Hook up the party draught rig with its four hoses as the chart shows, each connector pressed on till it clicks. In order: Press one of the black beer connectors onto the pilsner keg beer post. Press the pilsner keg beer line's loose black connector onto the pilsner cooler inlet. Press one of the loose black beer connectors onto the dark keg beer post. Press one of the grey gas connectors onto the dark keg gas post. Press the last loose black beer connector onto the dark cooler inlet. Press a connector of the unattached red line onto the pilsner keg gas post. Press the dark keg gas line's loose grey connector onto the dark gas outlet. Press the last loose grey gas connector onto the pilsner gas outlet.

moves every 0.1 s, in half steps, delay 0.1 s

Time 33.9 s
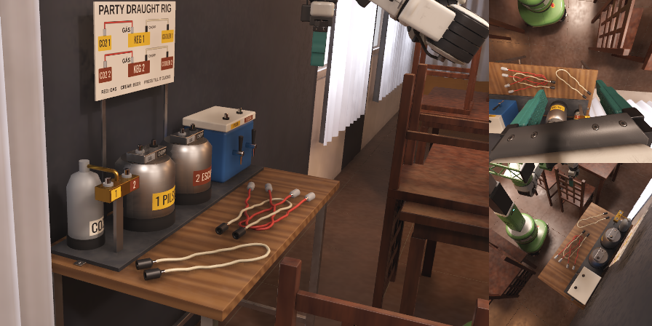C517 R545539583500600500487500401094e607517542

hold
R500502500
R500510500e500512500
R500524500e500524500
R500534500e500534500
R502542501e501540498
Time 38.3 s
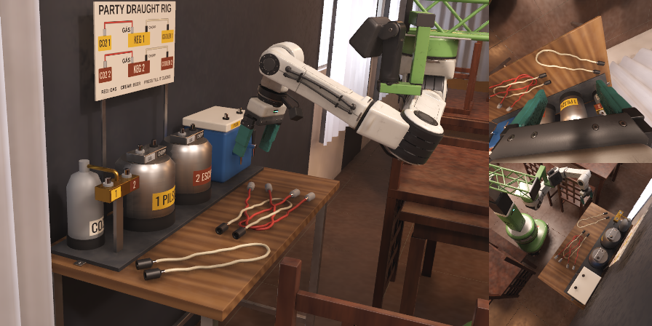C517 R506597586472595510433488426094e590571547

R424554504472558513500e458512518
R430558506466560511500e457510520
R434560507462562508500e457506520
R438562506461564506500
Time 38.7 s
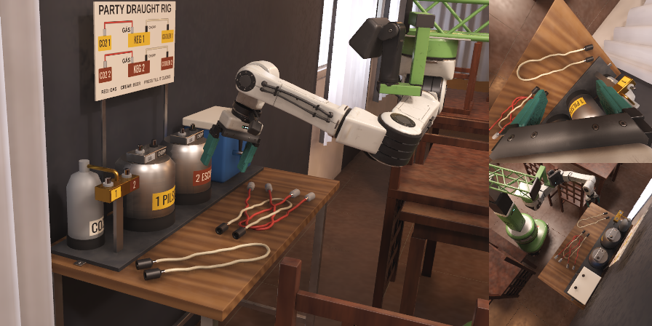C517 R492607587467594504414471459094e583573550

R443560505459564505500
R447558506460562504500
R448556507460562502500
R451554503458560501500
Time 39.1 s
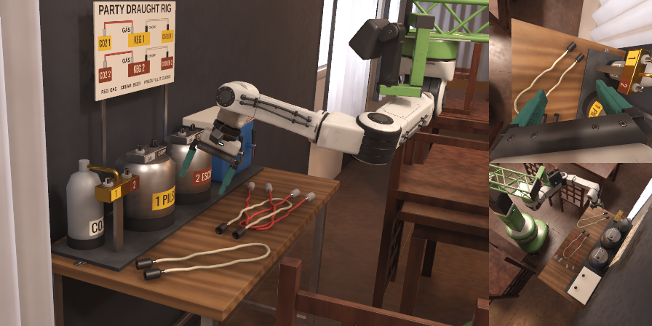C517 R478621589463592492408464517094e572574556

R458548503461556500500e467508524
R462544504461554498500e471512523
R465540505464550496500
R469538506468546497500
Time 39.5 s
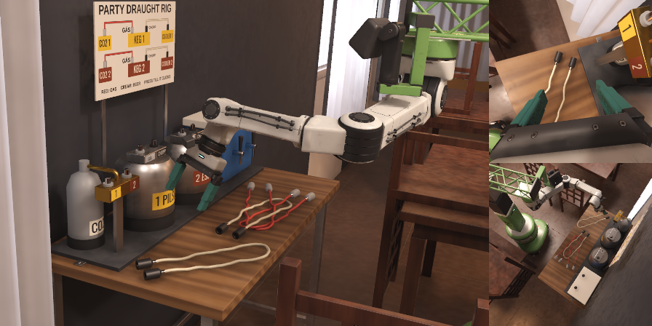C517 R469631590458589483424476561094e566576561

R474530505471540498500
R478524504474534497500
R483520502478528496500e486506513
R487514503484522498500e491512510
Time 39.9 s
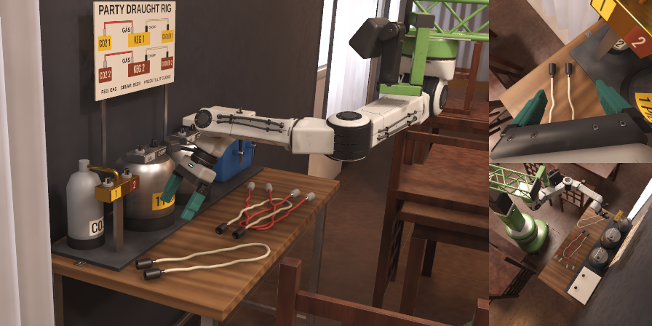C517 R464638591455586477444493583094e562576565

R492510500488514499500e494508507
R496506501492508500500e495500505
R498502501498504499500
hold
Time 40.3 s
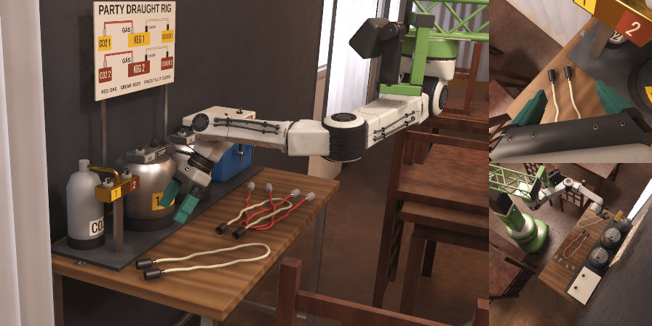C517 R462640591453585474452500588094e561577566

hold
hold
R494522490500498500460
R486548482500498500460
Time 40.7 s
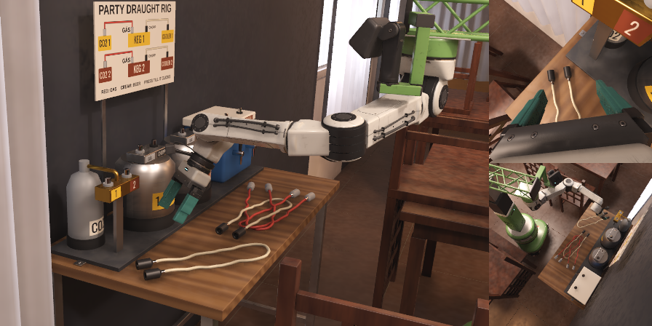C517 R462640591453585475453500588094e561578566

R482566476500498500460
R480570474
R478568473498498501460
R477562477498498501460
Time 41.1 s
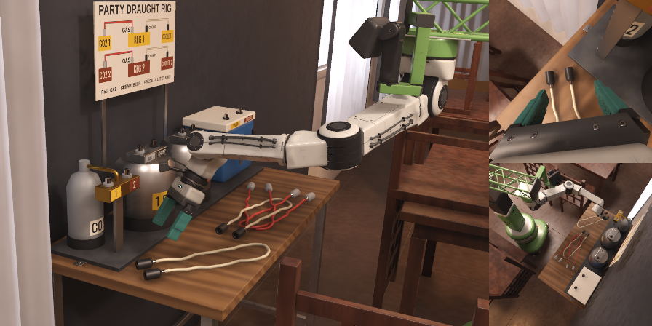C517 R458652586454585475451500587083e560584569

R480550482500498500464
R483536487
R491518494
R496504499
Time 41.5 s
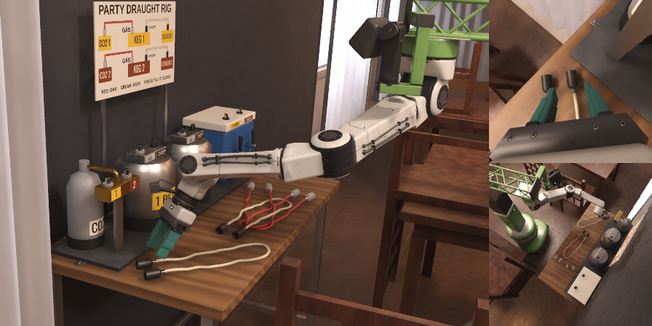C517 R454663582455585474450500587047e557590574

hold
hold
hold
hold
R493516496499502502500
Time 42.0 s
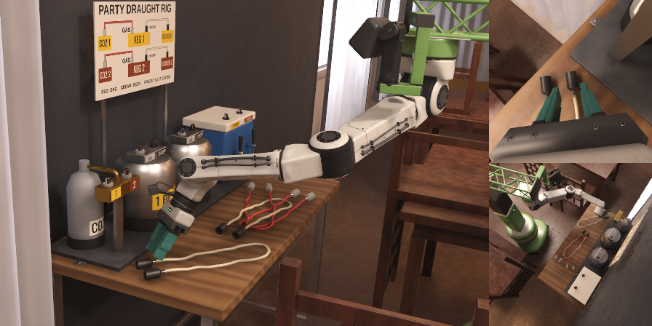C517 R453664582454585474450500587038e556590575

R486530492
R484532491500502500500
R488520492
R495512496
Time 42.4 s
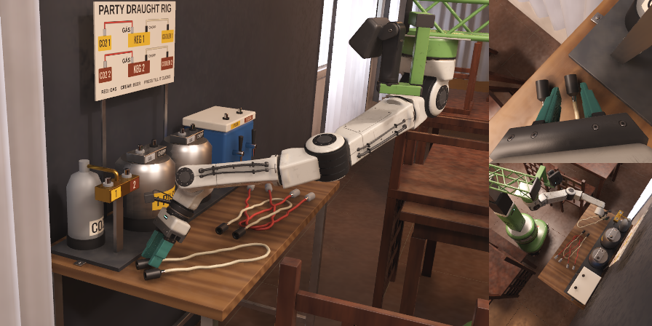C517 R450670581453585474452500587038e554593578

hold
hold
R501498498500500500462
hold
hold
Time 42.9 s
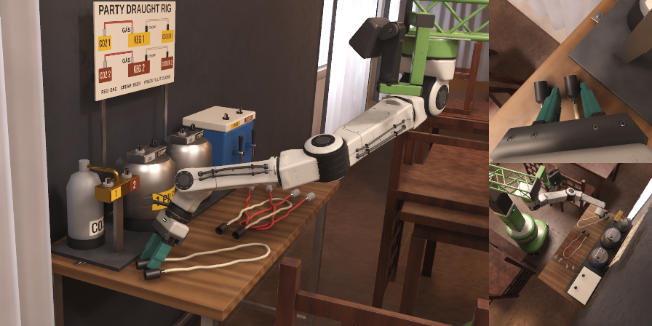C517 R450670581453585474452500588038e554594579

hold
hold
hold
hold
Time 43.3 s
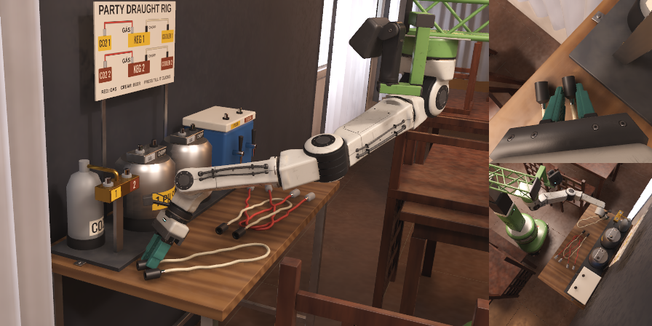C517 R450670580453585474452500587024e554593579

hold
R499484502502498501500
R499466502506496502500
R502444507512490501500e503472480
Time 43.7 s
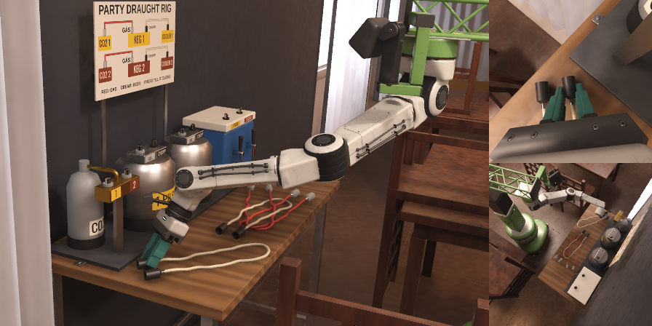C517 R450667581453585475450498587023e555592577

R506434516518482503500
R508430531526474503500
R513434543534468503500
R515438550538464504500
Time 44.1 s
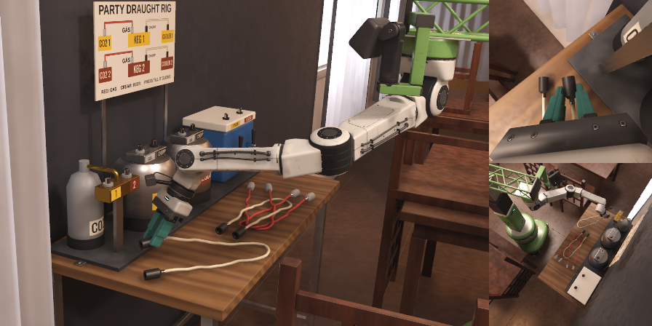C517 R452655585455587481439485578023e556588574

R514444554540464507500
R514446554540464507500
R514444554540464505500e511500489
R514442554540464505500e509494488
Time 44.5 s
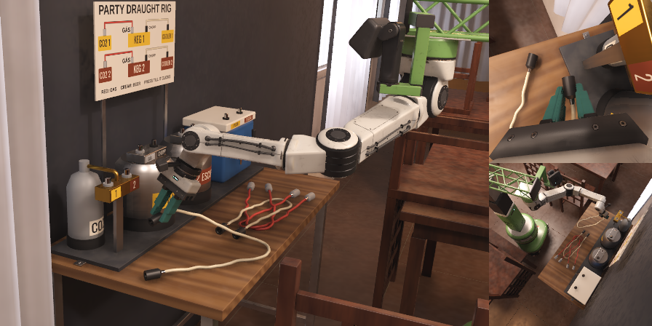C517 R455643596454589495422463551023e559588571

R513442553540462505500e508500492
R513442553540462505500
R513442553540464505500
R513442553540464505500
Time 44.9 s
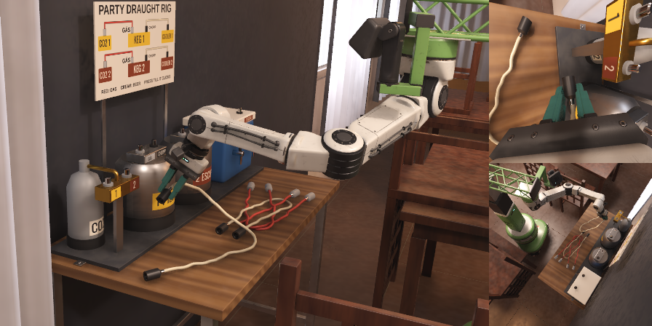C517 R458629609450586509414450511023e562588568

R510444556540462505500
R502448561540462505500
R493456564540462507500
R486462569540462507500
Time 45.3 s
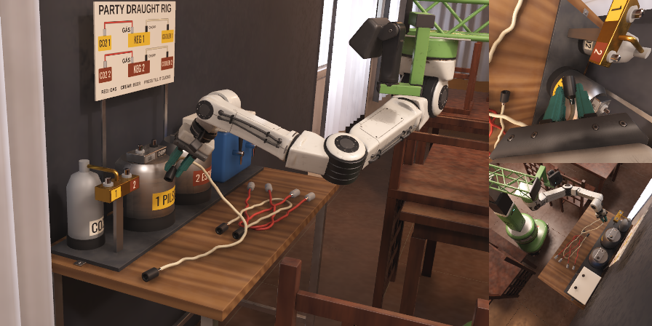C517 R459618621443580519418449473023e561592570

R481464569540462507500e483516524
R481466569540464505500e480514528
R481466569540464507500e479516532
R481466569540462507500
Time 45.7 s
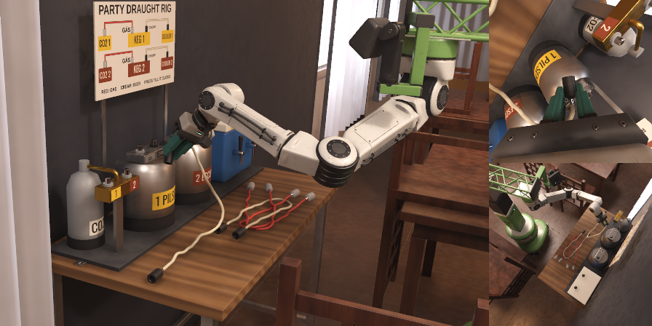C517 R455611636435572524432459439023e557595576

R479466569540462507500
R479466569540464505500
R480466567540464505500
R476468564538464506500
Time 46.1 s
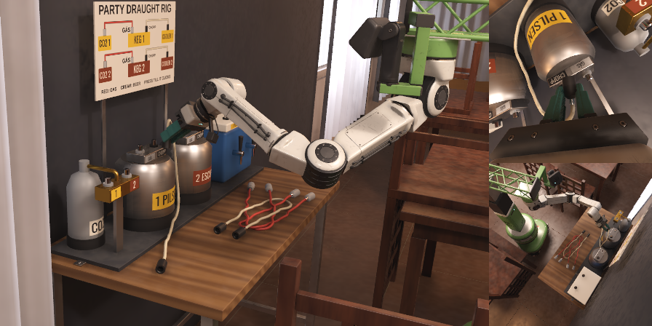C517 R450604650426562525454479414023e552599585

R472476559536466506500
R465492544528472505500
R459506528520480503500e482504537
R462512517514488504500
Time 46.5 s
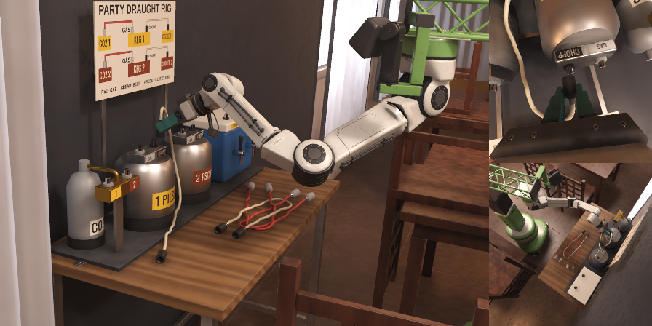C517 R444602659420555521471495404023e548602594

R473508509508494502500
R487506503
hold
hold
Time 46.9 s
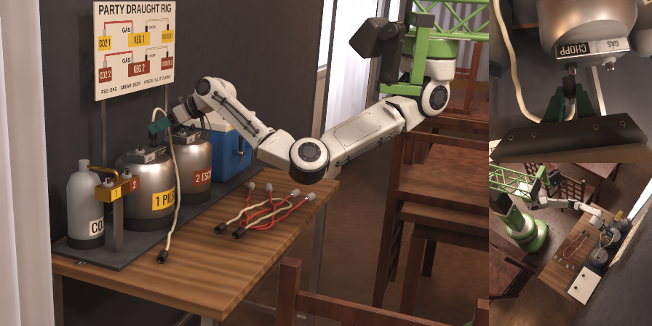C517 R439604661418554521475500403023e546602598

hold
hold
hold
hold
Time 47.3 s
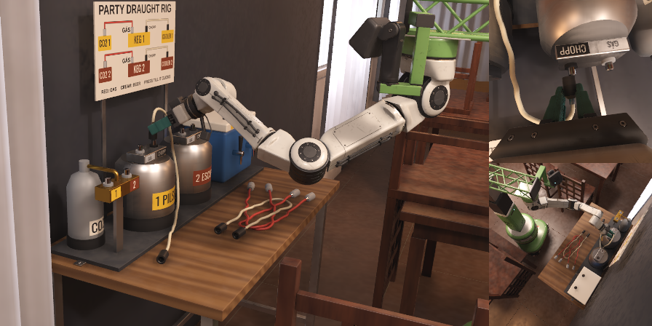C517 R440604661418554521475500403023e546602598

hold
hold
hold
hold
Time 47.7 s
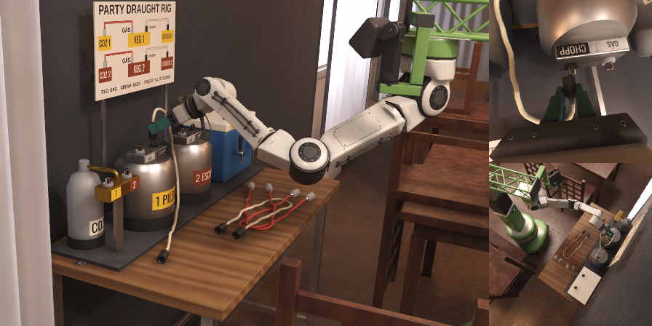C517 R440604661418554521475500403023e546602598

hold
hold
hold
hold
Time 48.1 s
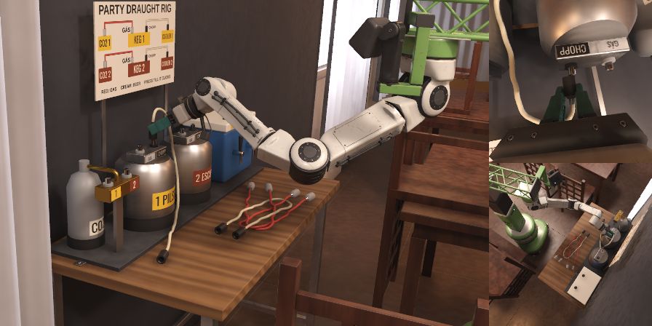C517 R440604661418554521475500403023e546602598

hold
hold
hold
hold
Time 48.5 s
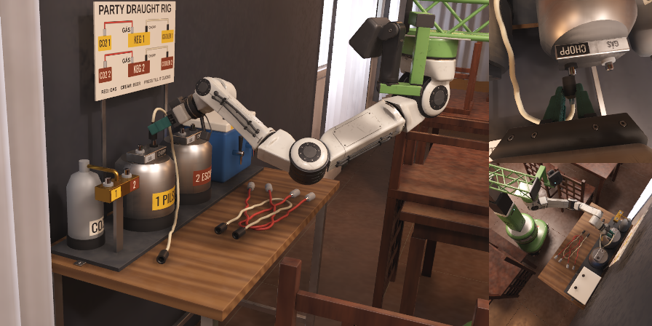C517 R440604661418554521475500403023e546602598

hold
hold
hold
hold
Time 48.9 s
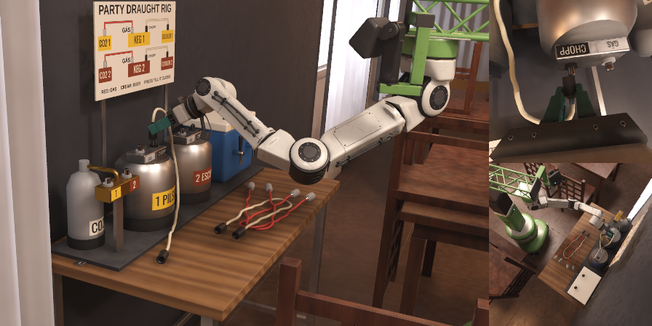C517 R440604661418554521475500403023e546602598

hold
hold
hold
hold
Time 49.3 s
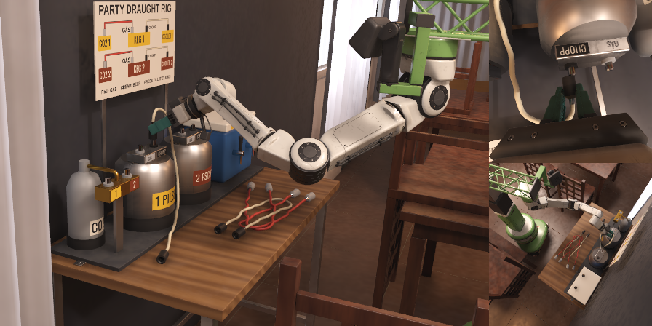C517 R440604661418554521475500403023e546602598

hold
hold
hold
hold
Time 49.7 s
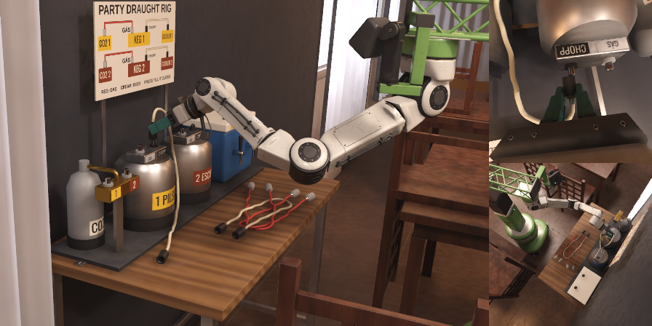C517 R440604661418554521475500403023e546602598

hold
hold
hold
hold
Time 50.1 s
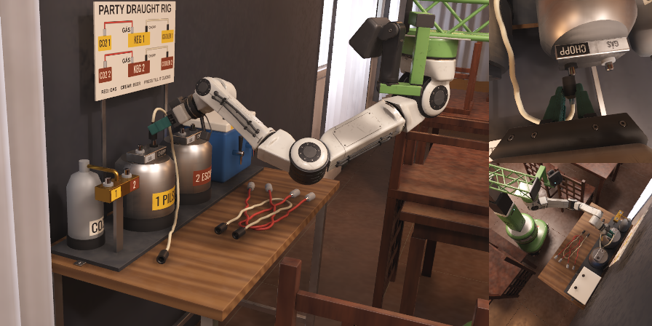C517 R440604661418554521475500403023e546602598

hold
hold
hold
hold
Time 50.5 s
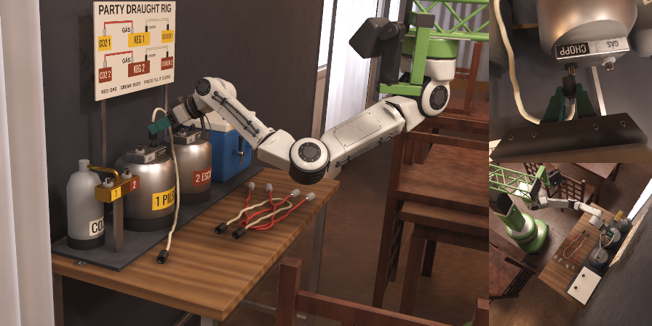C517 R440604661418554521475500403023e546602598

hold
hold
hold
hold
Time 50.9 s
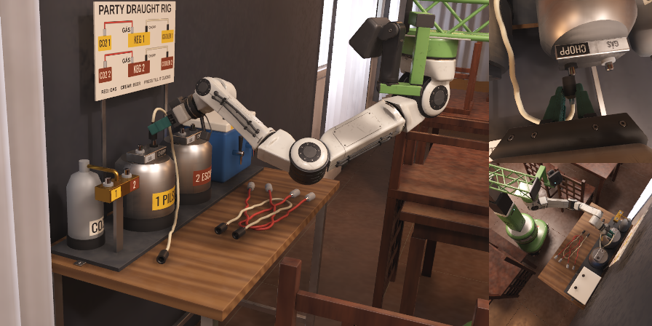C517 R440604661418554521475500403023e546602598

hold
hold
hold
hold
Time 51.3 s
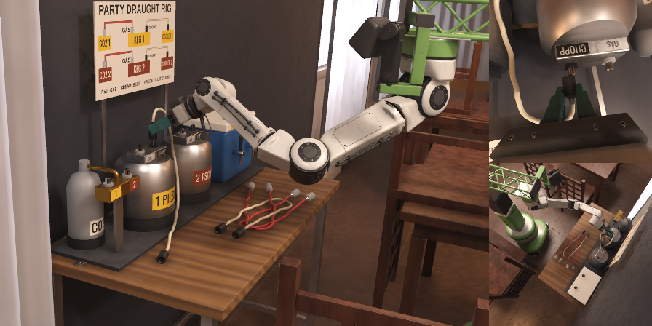C517 R440604661418554521475500403023e546602598

hold
hold
hold
R501494498
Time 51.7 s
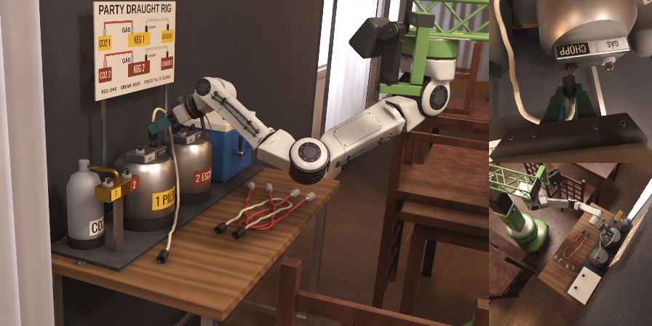C517 R440604661418554521475500403023e546602598

R504488495
R507488489
R509492484
R508496488502500501500
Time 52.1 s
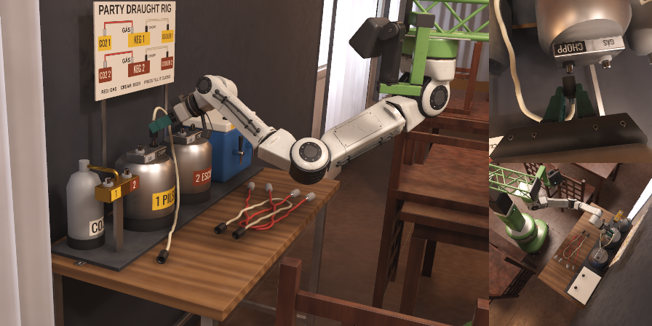C517 R441602659418554521475500403023e547602596

hold
hold
hold
hold
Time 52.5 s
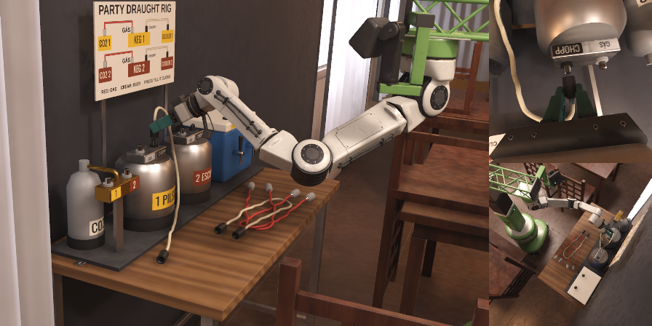C517 R441602658418553521475500403023e547602596

hold
R500502500
R500508500
R500512500
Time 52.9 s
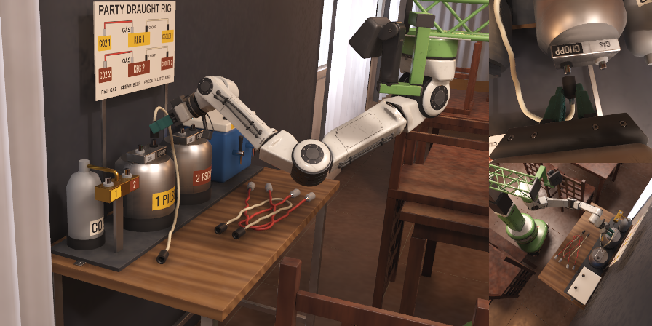C517 R441602658418553521475500403023e548602596

R500510500499500502500
R500508500
R502508501
R502508501
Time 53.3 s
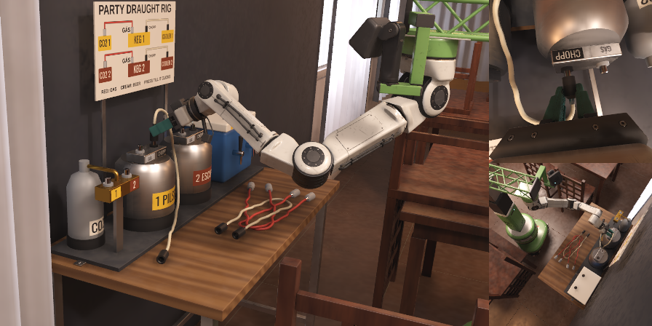C517 R441604658418553521475500403023e548604596

R502510501
R502514499
R502514499
R502516499
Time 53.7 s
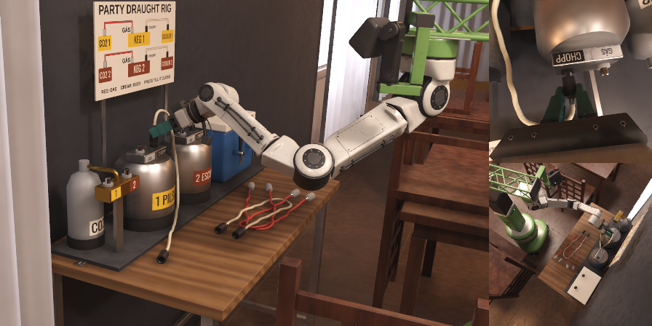C517 R441606658417552521475500403023e549605596

R502518499
R502522499
R502524499
R502528499
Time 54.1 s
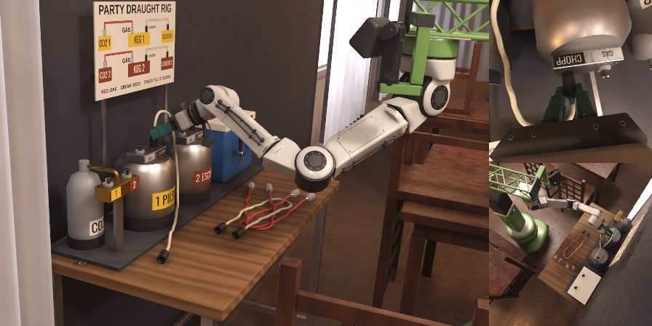C517 R441607658416551522475500403023e550607596

R502524499
hold
R502520499
R502516499
